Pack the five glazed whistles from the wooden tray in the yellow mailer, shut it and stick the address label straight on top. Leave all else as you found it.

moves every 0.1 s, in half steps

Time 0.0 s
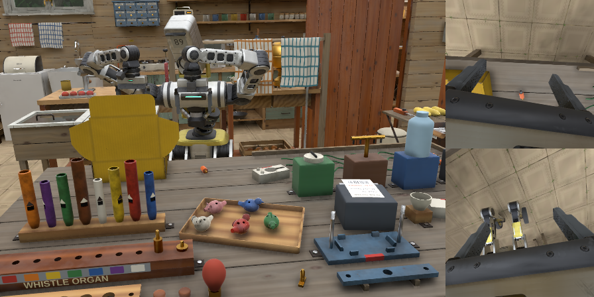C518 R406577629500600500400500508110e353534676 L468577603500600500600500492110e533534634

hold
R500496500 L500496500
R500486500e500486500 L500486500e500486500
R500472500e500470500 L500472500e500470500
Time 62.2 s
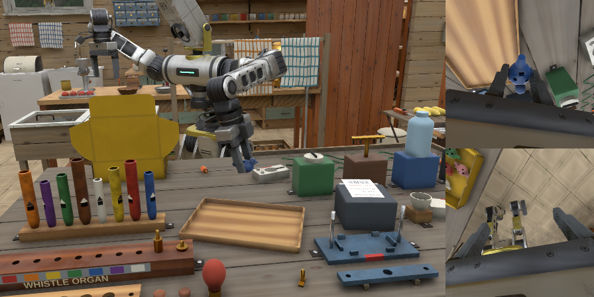C518 R385543616500600500419500559110e364500684 L509588484527596502552484584037e533528541

L462486588497520501500
L456498596497522501500
L453504602496522503500
L452504604496522503500
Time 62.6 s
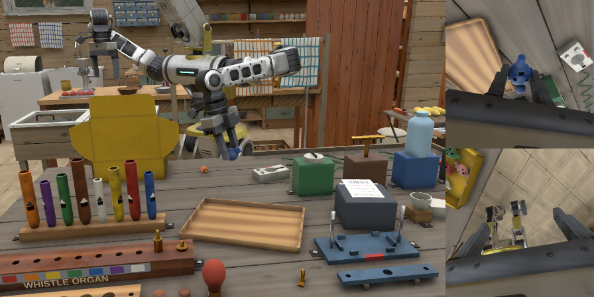C518 R385543616500600500419500559110e364500684 L500587505526596494565487575037e545526546

L452504604497522501500e518496509
L453502602499524502500e506490505
L453502602499524502500e497490501
L452502604498522504500e490492497
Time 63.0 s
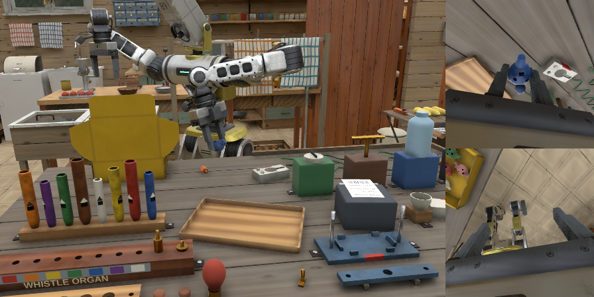C518 R385543616500600500419500559110e363500684 L491588524524596488576489564037e548525547

L451502603498522504500e477484493
L451500603498524504500
L450498605498524504500
L451498603498524504500
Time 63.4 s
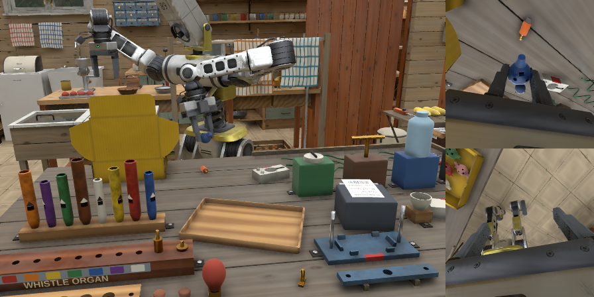C518 R385543616500600500419500559110e364500684 L480587548518596481587493549037e541521545

L446498594499522502500
L438498583499522502500e406470488
L429500566502520501500e398470495
L421502549502520501500e398478500
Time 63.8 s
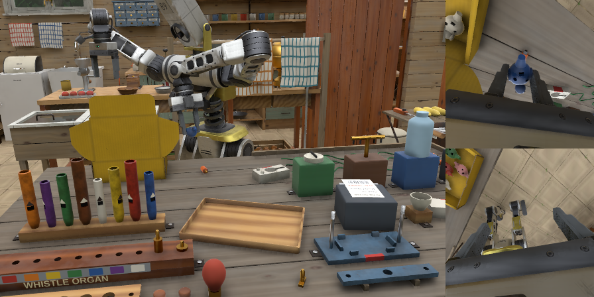C518 R385543616500600500419500559110e364500684 L466587564514596478594494535037e522515543

L411502528500518500500
L402502510500518500500
L393504495501516498500
L390506485501516498500
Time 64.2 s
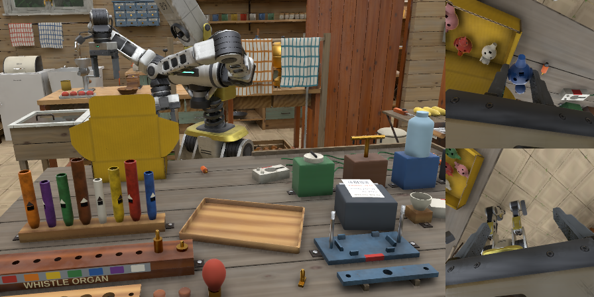C518 R385543616500600500419500559110e364500684 L445587566513596476597492523037e500514544

L390506480500516500500
L396506481500516500500
L425510486500512500500
L456514490500506500500
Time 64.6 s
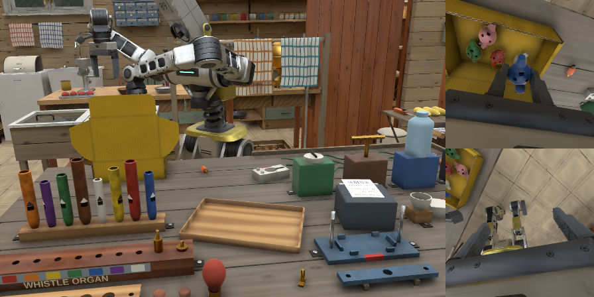C518 R385543616500600500419500559110e364500684 L426589563512596475599492513037e485518548

L483512494
hold
hold
hold
L500512500
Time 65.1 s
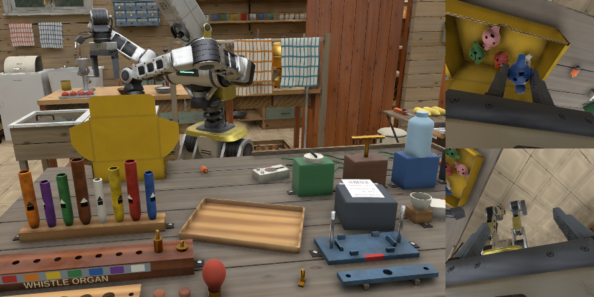C518 R385543616500600500419500559110e364500684 L425590562511596475599492513037e483519549

L500528500
L500550500e488516501
L501568498e487528498
L501580498
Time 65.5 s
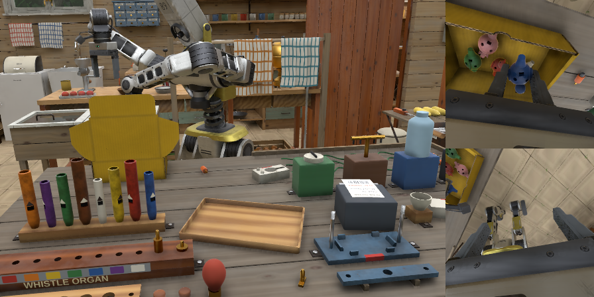C518 R385543616500600500419500559110e364500684 L425600562511596475599492513037e481523549

L500578500500502500500
L500558500
L500534500
L500518500
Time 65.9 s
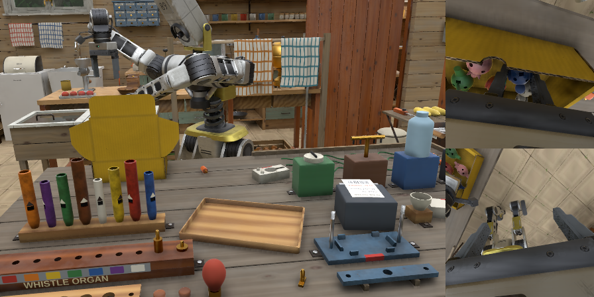C518 R385543616500600500419500559110e364500684 L425613562511596475599491512037e478531548

L500510500500500500510
hold
hold
hold
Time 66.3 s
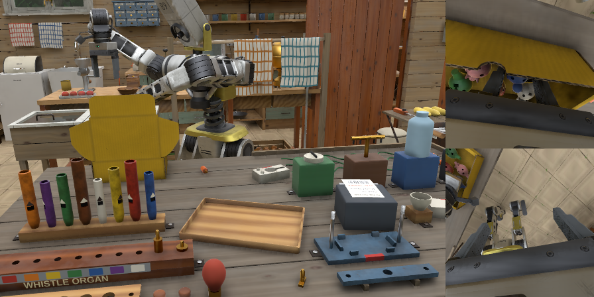C518 R385543616500600500419500559110e364500684 L425615562511596475599492512047e478532548

hold
hold
hold
R492504498501506498497 L500482500
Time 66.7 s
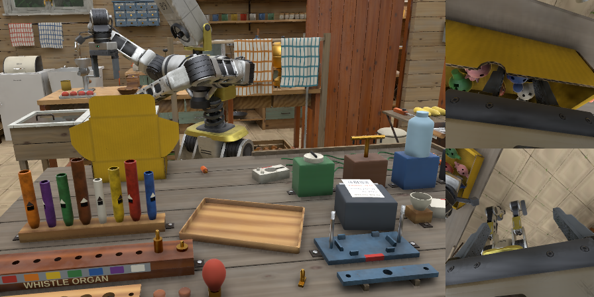C518 R385543616500600500419500559110e364500684 L425614562511596475599492512047e478532548

R480508495500514496489 L500460500
R466514492499524493500 L500430500
R454518489500532491492 L500408500500498500500
R449520486500536491500 L499408502501492503500
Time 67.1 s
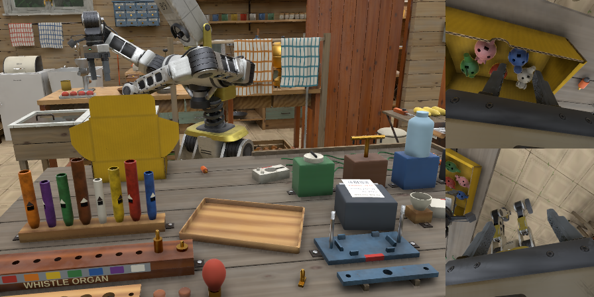C518 R378546615505600500430504571091e362503684 L425601562511596475599492513047e481524548

R447520486501536489492 L499422506502488505500
R447520486499536488500 L498438508505480507500
R446522487498538490492e495512502 L497450510506474510497
R446522487500538491500 L497460510506470512500e515478501
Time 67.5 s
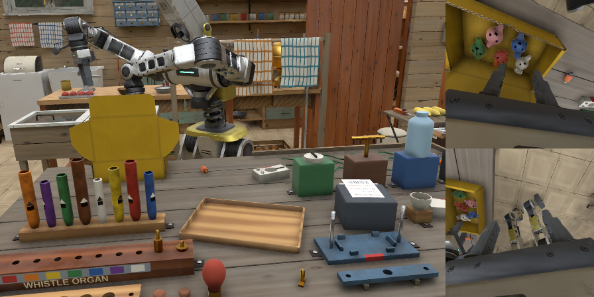C518 R366550612513599497453509588075e360507685 L424586564509597479597497526044e485518548

R449520486500536491492 L497466510507468512500e515478501
R448520484498536490500 L497468512507466512500
R447520486499538488492 L495470511506466514500
R447520486501538489500 L497472512506466514500
